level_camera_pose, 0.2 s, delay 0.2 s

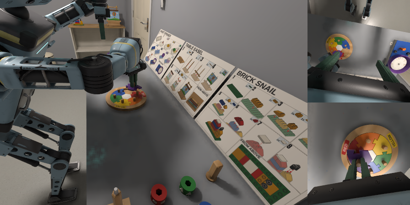R -85 402 729, 1 100 0, -58 0 -82, 13. L -250 174 825, 0 100 0, -29 0 96, 110. Base. Camera 488, 4 58 81, 100 -7 0
R479600432501600500442500418013 L437543456500600500471500596110 B500500500

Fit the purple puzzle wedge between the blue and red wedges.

R473610443501600500458500409000 L437544456
